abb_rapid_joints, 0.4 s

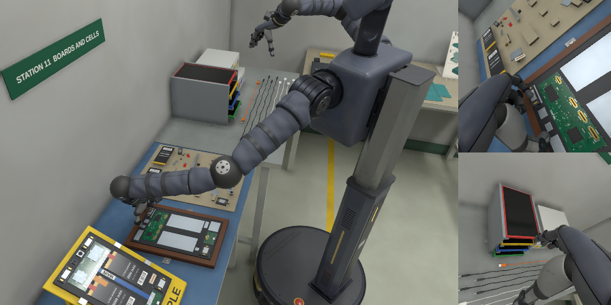R joints 109 27 -85 110 -106 93 -98, 502 -41 429, 0 0 -100, 100 0 0, 96, tips 15 -12 123, 21 106 124, 4 106 125, -13 107 122, -28 104 102. L joints 6 59 8 43 88 -84 -105, 343 656 35, -7 11 -99, -55 82 13, 42, tips 15 -7 119, 15 -84 118, 6 -43 74, -10 -40 66, -22 -39 59. Torso joints 739. Base. Camera -428 1019 957, 57 -55 -61, -67 -74 5
T_ROB_R: MoveAbsJ [108.9,27.0,-84.7,110.3,-106.1,92.7,-97.8], vmax, fine, tool0;
T_ROB_R: g_MoveTo 96.0;
T_ROB_R: Set_thumb [14.9,-12.0,123.1];
T_ROB_R: Set_index [21.1,105.6,124.2];
T_ROB_R: Set_middle [3.9,106.3,125.3];
T_ROB_R: Set_ring [-12.6,106.7,121.6];
T_ROB_R: Set_little [-28.2,104.4,102.2];
T_ROB_L: MoveAbsJ [6.4,59.4,7.9,42.8,87.7,-83.9,-105.3], vmax, fine, tool0;
T_ROB_L: g_MoveTo 41.7;
T_ROB_L: Set_thumb [15.1,-7.2,118.8];
T_ROB_L: Set_index [14.9,-84.5,118.1];
T_ROB_L: Set_middle [6.2,-43.3,74.0];
T_ROB_L: Set_ring [-9.8,-40.4,66.0];
T_ROB_L: Set_little [-21.5,-38.9,59.4];
Set_torso [739.0];
Set_base [0.0,0.0,0.0];

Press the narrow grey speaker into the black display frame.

T_ROB_R: MoveAbsJ [108.9,27.0,-84.7,110.4,-106.2,92.7,-97.8], vmax, fine, tool0;
T_ROB_L: MoveAbsJ [10.7,57.8,4.9,37.4,85.4,-83.1,-108.1], vmax, fine, tool0;
T_ROB_L: g_MoveTo 43.8;
T_ROB_L: Set_thumb [15.0,-7.1,118.8];
T_ROB_L: Set_index [15.1,-88.6,121.8];
T_ROB_L: Set_middle [6.2,-43.8,73.7];
T_ROB_L: Set_ring [-9.8,-39.8,65.4];
T_ROB_L: Set_little [-21.3,-38.8,59.4];
Set_torso [737.7];
